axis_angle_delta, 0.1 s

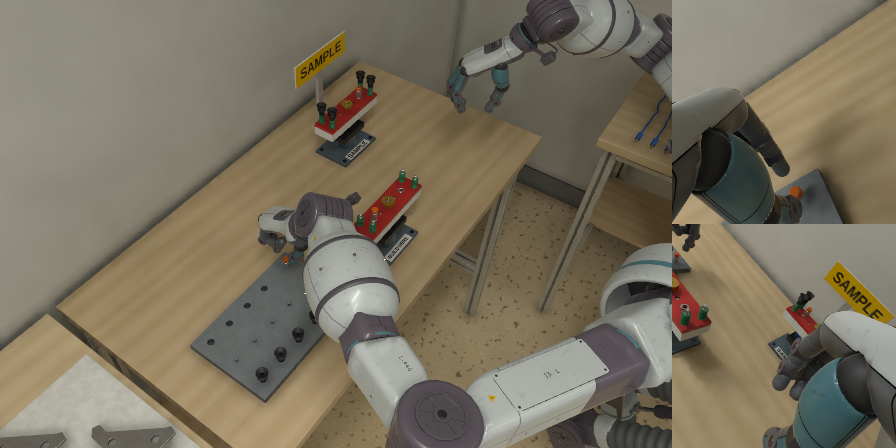R 679 -36 239, 0 0 -100, 83 56 0, 40, tips 22 27 153, 34 88 155, 9 89 154. L 774 475 70, 6 1 -100, -99 -15 -6, 12, tips 22 -35 153, 23 -81 155, 9 -54 93. Camera 92 997 1123, 47 -47 -75, -71 -71 0

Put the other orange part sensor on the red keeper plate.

right position: 0.0 0.0 0.0; gripper: 4.1; thumb: 0.0 0.0 0.0; middle: 0.0 0.0 0.0
left position: 0.0 -0.1 -0.4; gripper: 1.2; thumb: 0.0 0.0 0.0; index: 0.0 0.0 0.0; middle: -0.1 0.0 0.0
